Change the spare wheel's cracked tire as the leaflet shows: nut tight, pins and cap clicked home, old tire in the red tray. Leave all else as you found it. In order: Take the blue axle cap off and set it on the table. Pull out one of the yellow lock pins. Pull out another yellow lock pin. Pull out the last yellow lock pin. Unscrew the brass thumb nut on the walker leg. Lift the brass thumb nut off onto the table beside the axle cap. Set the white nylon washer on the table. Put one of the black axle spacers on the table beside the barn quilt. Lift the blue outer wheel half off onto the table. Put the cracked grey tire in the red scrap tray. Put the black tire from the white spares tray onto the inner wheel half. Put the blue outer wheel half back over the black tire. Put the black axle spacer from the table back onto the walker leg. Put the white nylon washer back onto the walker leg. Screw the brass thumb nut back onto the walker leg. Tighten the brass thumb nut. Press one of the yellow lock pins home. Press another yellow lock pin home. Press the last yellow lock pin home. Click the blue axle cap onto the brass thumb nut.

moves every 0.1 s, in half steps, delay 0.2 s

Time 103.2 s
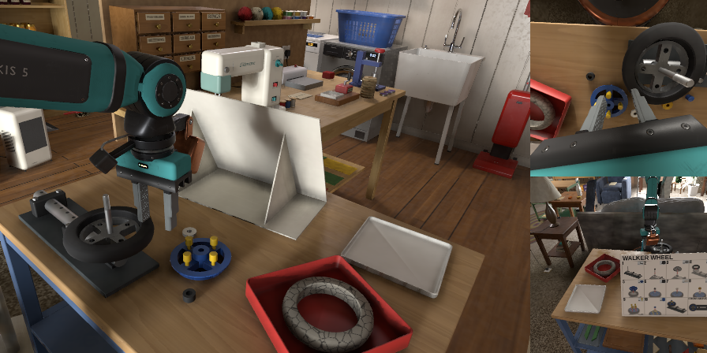C527 R463596387500600500405500532044

R544572525502460500500
R522558511502478500500
R508540503
R502522500
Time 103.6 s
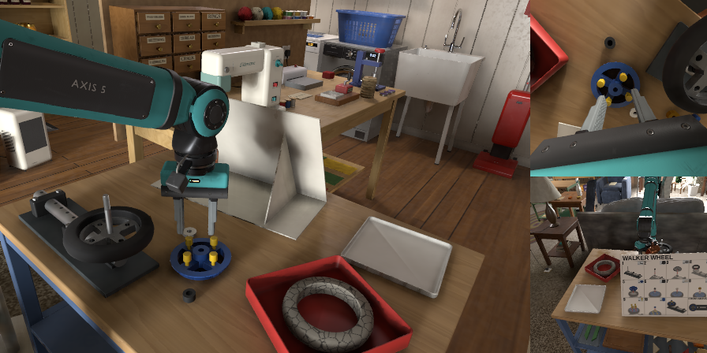C527 R476608396500600500400500491044

hold
hold
hold
R500508500500502498500
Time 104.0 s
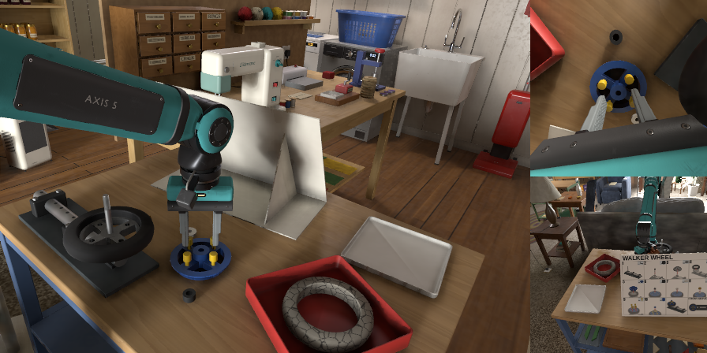C527 R477612396500600500401500488044

R500518500500504498500
R498528500
R498532498
R498528498
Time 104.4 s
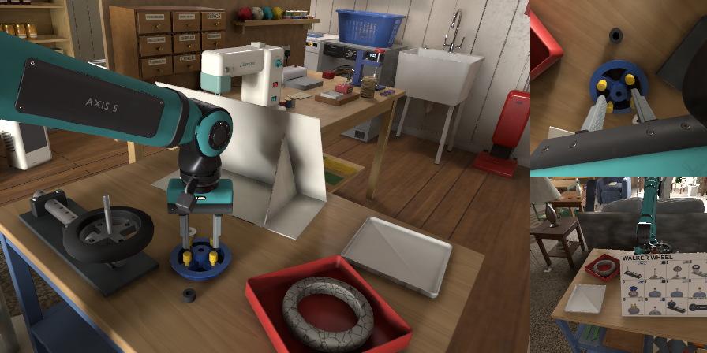C527 R477614397500600500401500489044

R500520498
R498512498
hold
hold
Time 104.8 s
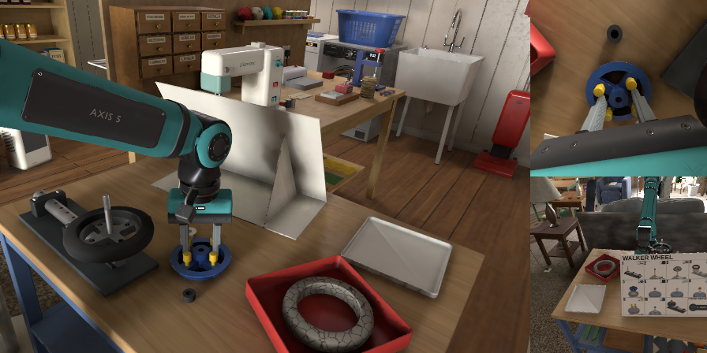C527 R477619396500600500401500490044

R500498500
R500498500500500500460
R500498500500500500460
R498498498500500500466
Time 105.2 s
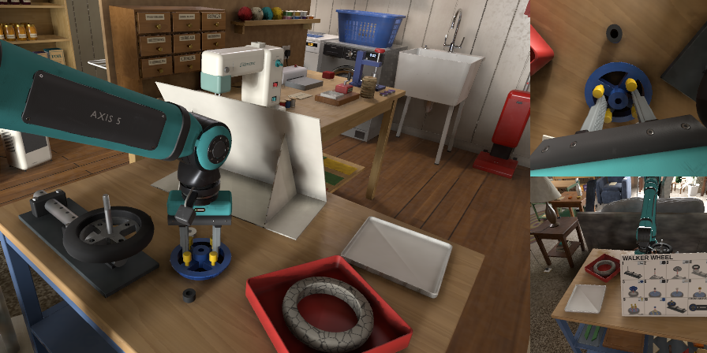C527 R477620397500600500401500490034

hold
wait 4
R500478498
R498456498
R494414497
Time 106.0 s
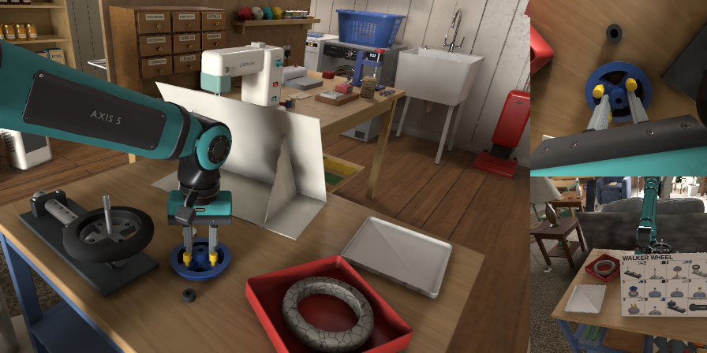C527 R477620396500600500401500490031

R488380497
R472356495
R455350491
R429356487
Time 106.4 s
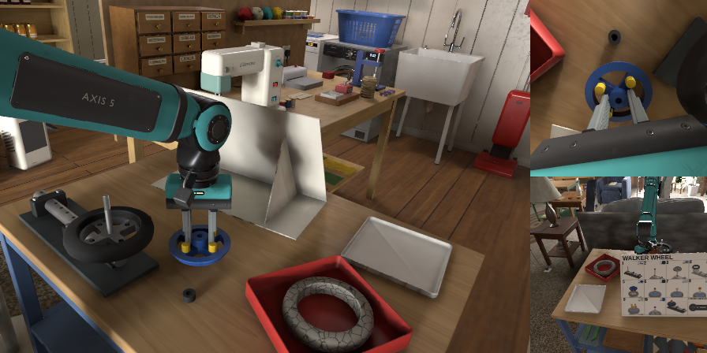C527 R476609396501600500401501490031

R405370482
R380396477
R366426474
R368462474
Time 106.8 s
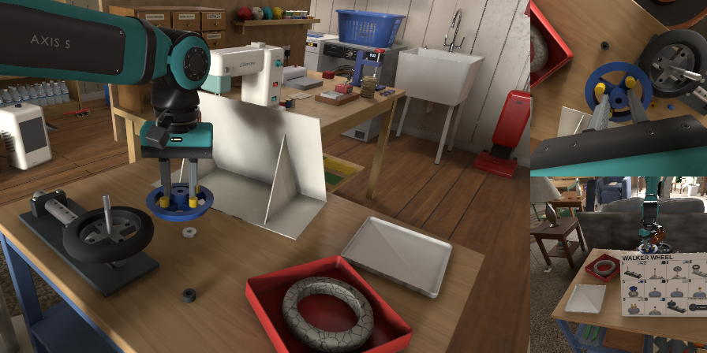C527 R464582394501600500401501489031

R382490475
R415512483
R447522488
R474520495
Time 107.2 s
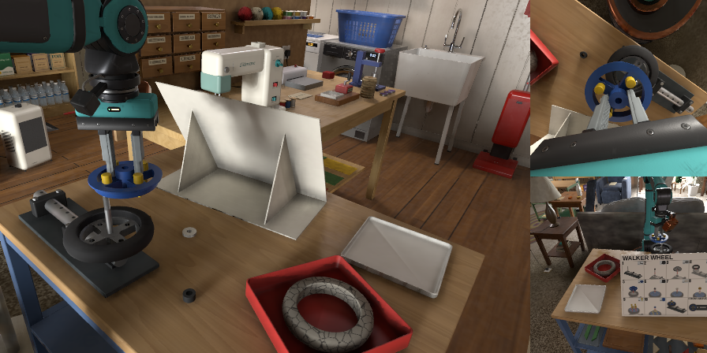C527 R443576390501600500401501489031

hold
hold
hold
hold
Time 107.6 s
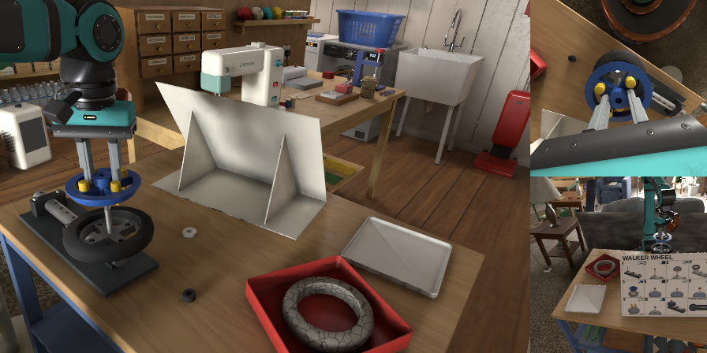C527 R438579390500600500401500490031

R498500498500502500500
R498504498
R498508500
R498510500500502500500
R498512500
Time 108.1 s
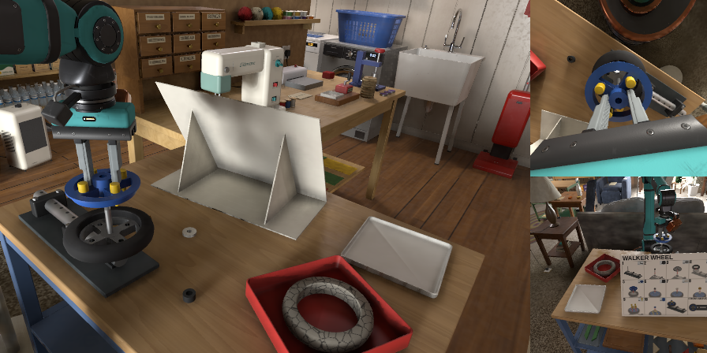C527 R438580390500600500400500490031

R498512498
R498512498
R498512498
R498512498
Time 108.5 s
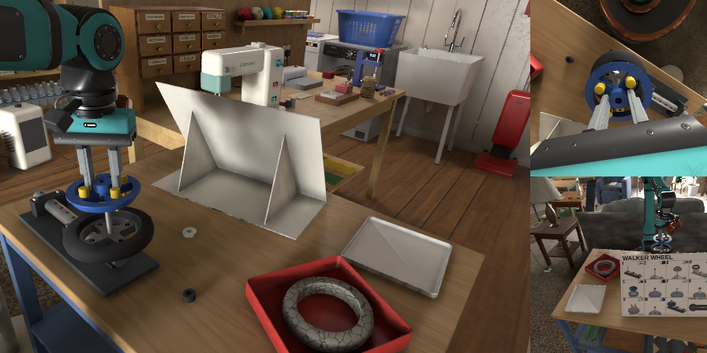C527 R438582390500600500400500491031

R496512498
R496512498
R496512498
R496512498
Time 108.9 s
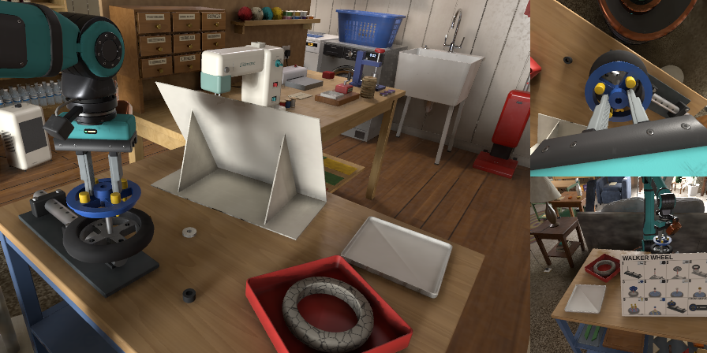C527 R438585390500600500400500491031

R496512498
R496512498
R500510498
R504508498
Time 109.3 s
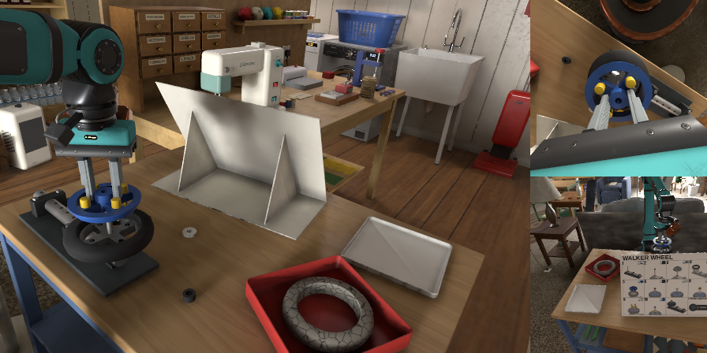C527 R438587390501600500400501491031

R504506498
R500510498
R496506500
hold
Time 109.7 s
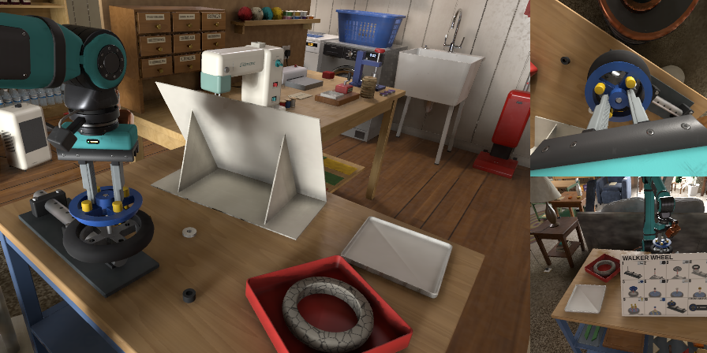C527 R438589390500600500400500491031

hold
R498498498
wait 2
R498510498
R498522498
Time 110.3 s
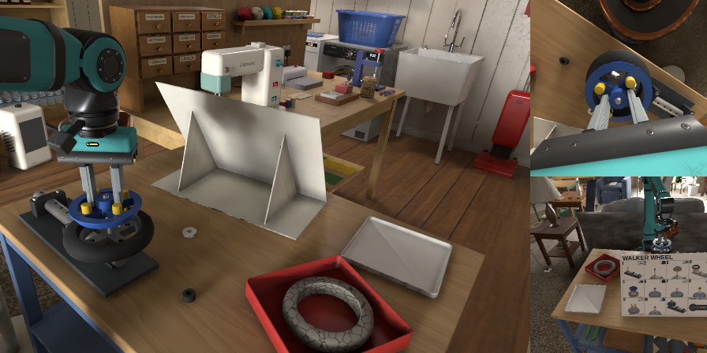C527 R438589390500600500400500491031

R498536498
R498538500
R498536500
R498528498
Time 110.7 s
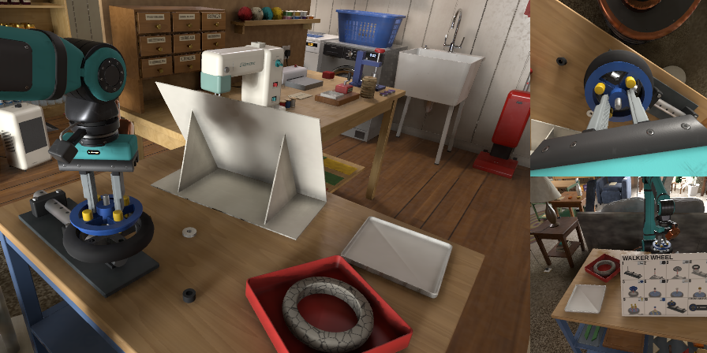C527 R438594390500600500400500491031

R498522498
R498518498
hold
hold
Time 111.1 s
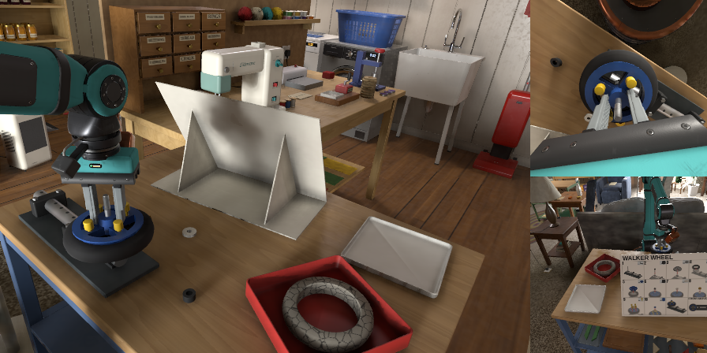C527 R438599390500600500400500491031

hold
R498500498500500500514
hold
hold
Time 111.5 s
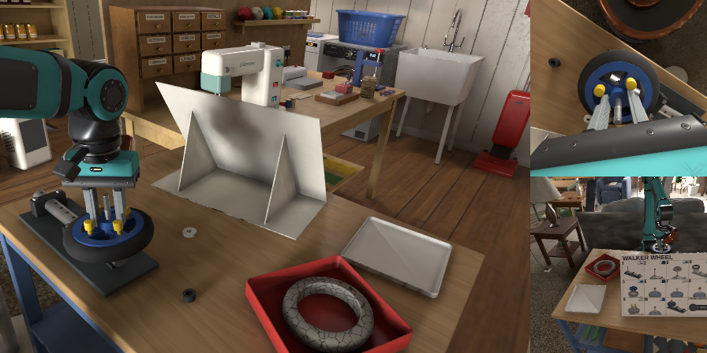C527 R438600390500600500400500491045

R500498500
hold
hold
hold
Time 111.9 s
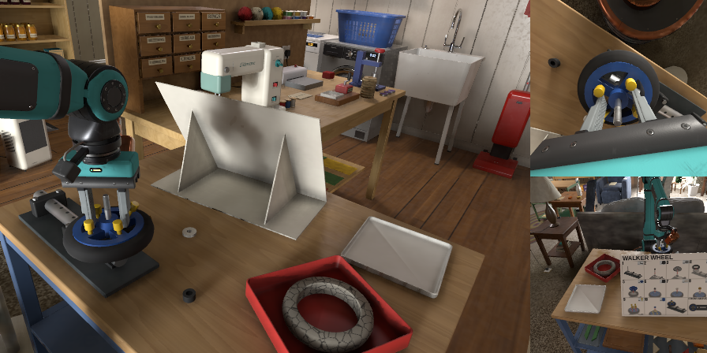C527 R438600390500600500400500491045

R498486498
R498472498
R498446498
R498426498
R498410498
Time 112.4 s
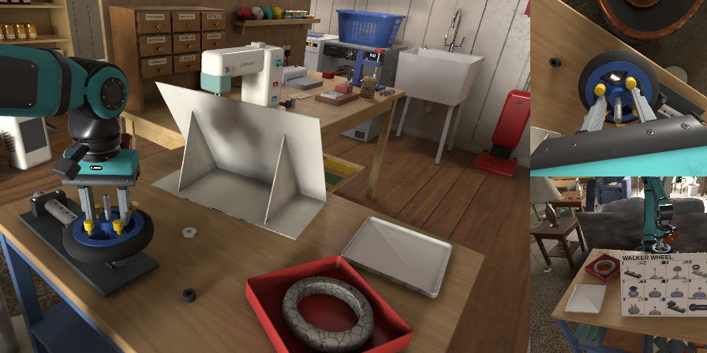C527 R438597390500600500400500491045

R504408496500500500491
R540432481
R580468463500498500500
R609514448
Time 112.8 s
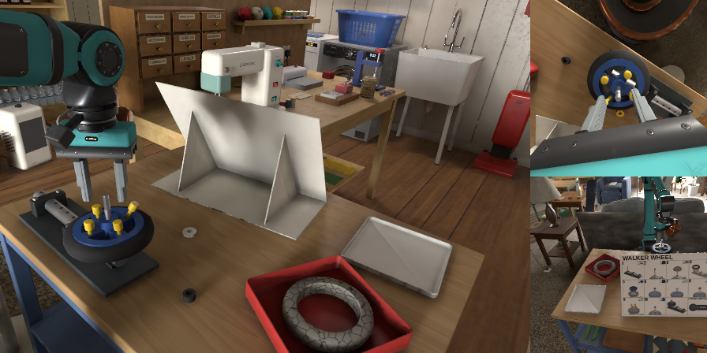C527 R438585390500600500400500491041

R620548443
R618578443500498500500
R612598447
R597616453
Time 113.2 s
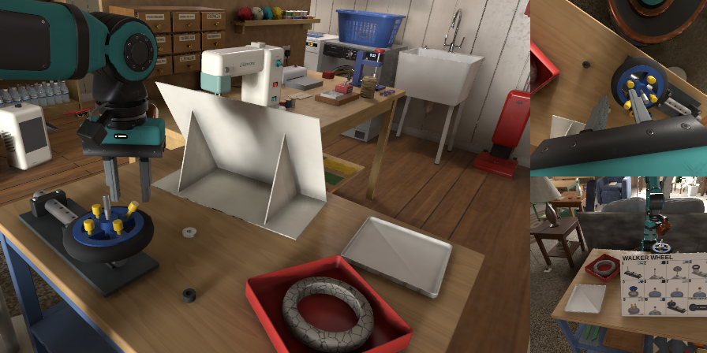C527 R456586382500600501400500490036

R578624462498498498500
R555620472
R534608481
R517582490
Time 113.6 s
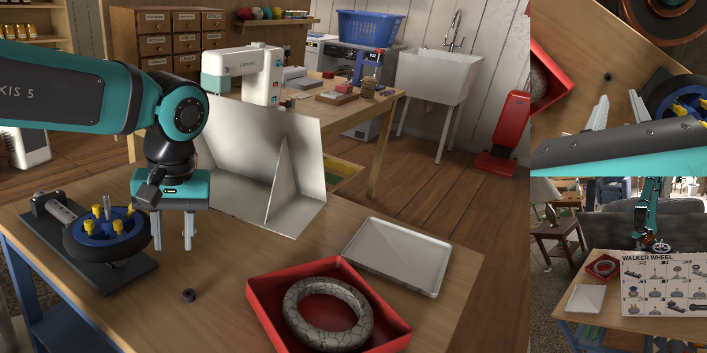C527 R472605375499600500401499489036

R507556495
R500528496
hold
hold
